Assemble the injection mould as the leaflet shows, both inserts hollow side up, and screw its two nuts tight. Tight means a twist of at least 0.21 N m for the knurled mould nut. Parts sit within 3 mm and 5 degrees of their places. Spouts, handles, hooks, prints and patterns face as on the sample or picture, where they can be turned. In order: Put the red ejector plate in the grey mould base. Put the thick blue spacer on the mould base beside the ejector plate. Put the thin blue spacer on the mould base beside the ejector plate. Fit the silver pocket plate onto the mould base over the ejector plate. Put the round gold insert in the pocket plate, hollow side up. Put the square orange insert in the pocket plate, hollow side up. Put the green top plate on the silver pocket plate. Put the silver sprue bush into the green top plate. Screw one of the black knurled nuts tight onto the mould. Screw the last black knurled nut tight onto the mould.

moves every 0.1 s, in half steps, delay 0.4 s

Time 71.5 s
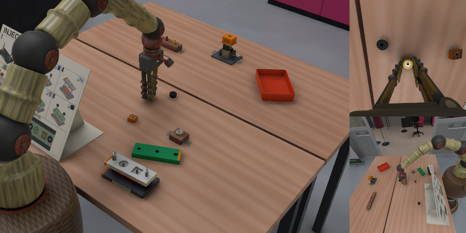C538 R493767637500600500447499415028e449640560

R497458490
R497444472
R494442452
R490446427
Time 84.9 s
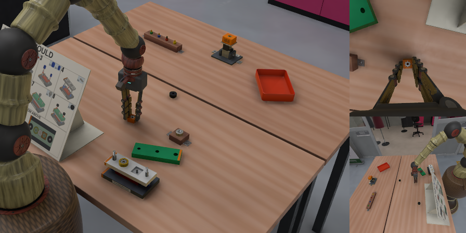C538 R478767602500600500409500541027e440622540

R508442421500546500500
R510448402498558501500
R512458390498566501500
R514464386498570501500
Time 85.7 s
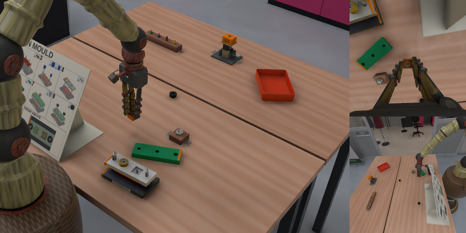C538 R480750581500600501435499576027e434608520

R513474382497572500500
R514482383497572500500
R514492386497570500500
R514500393497564500500
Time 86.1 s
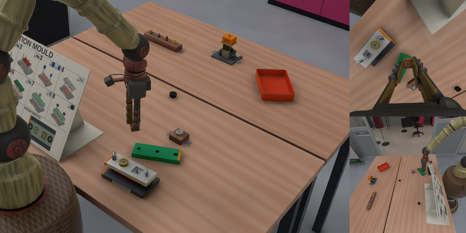C538 R483744558500600501480499598027e428602505

R510508414497550500500
R505512441497536500500
R504512469497520500500
R502510486
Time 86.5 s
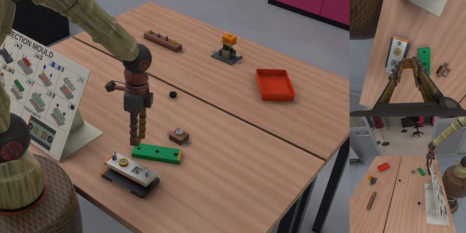C538 R486740537500600502523498597027e421599494

hold
R499500498500500500500
hold
R499496498
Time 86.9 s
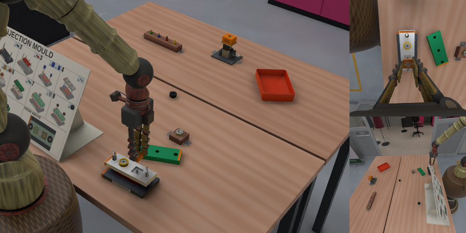C538 R488742522500600501553499584027e421599491

hold
hold
hold
hold
hold
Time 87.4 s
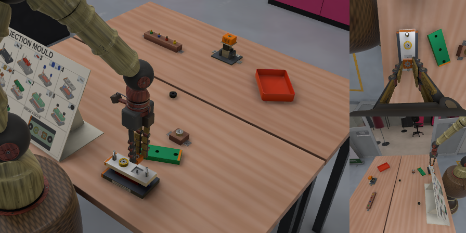C538 R488744521500600500555500584027e422600491

hold
R499498498
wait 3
R499504498
R499512498
R500528500
R500538500502500499500
R499540498
R499530498
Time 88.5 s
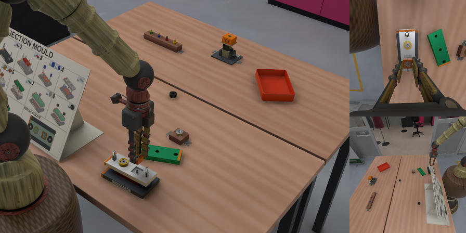C538 R488744521500600500555500584027e422600491

R498522497
R499520498
R499518498
R499516498
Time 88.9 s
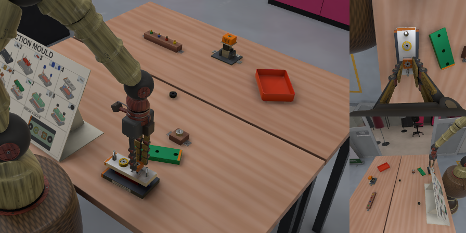C538 R488752522500600501555499584027e427602494

R499512498
R499514498
hold
hold
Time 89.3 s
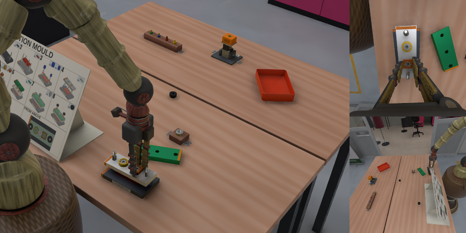C538 R488756522500600501555499584027e431604495

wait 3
R499506498
R499500498500500500515
R499498498
hold
hold
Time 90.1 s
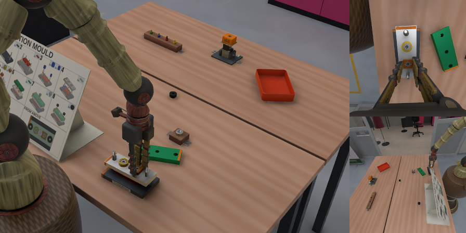C538 R488756522500600501555499584027e432604496

hold
hold
hold
hold
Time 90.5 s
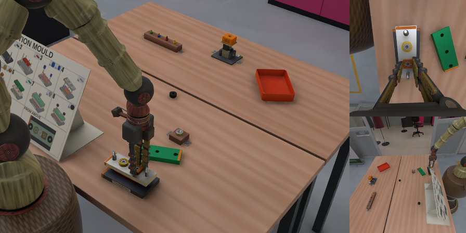C538 R488756522500600500555500584027e431604495

hold
hold
R499490498
R499480498
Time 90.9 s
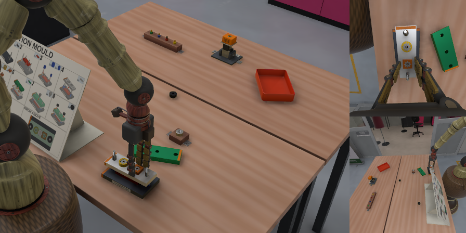C538 R488756522500600501555499584042e431604495

R500460500
R502446506500498500536
R510440523500492500500
R518450544500484500500
R532468571500476500500
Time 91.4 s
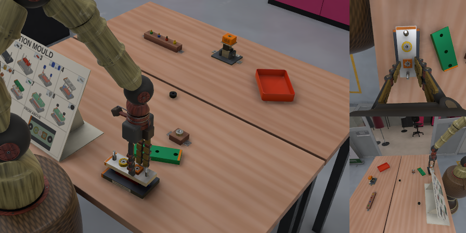C538 R488755522500600501555499584043e430603495

R538490589500470503500
R540514595500466503500
R538532592500468500500
R530546578502472499500
